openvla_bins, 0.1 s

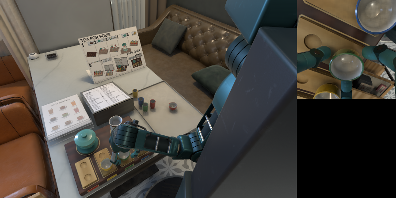R -104 237 713, -2 72 69, 47 62 -63, 54, tips 0 -35 153, 31 18 152, -30 18 152. Base. Camera 726, 2 -72 -69

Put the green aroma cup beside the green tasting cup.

128 122 122 128 128 128 93 128 128 128 128 128 128 128 128 128 128 128 128
